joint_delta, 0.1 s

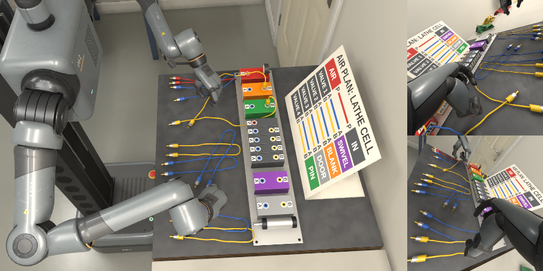R joints -15 60 8 121 84 -68 -39, 435 -348 136, -1 0 -100, 57 82 0, 39, tips 17 9 116, 27 84 117, 6 44 75, -13 40 67. L joints 29 67 -67 127 36 -33 39, 447 81 84, -6 -18 -98, -74 67 -7, 13, tips 17 -25 108, 26 -67 109, 6 -43 75, -13 -41 67. Torso joints 720. Base. Camera 451 -737 1137, -2 54 -84, 100 -4 -5

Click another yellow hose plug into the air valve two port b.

R500500500500500500500501t500500500i500500500m500500500r500500500 L479484501499529492541501t500500500i500500500m500500500r500500499 B500500500
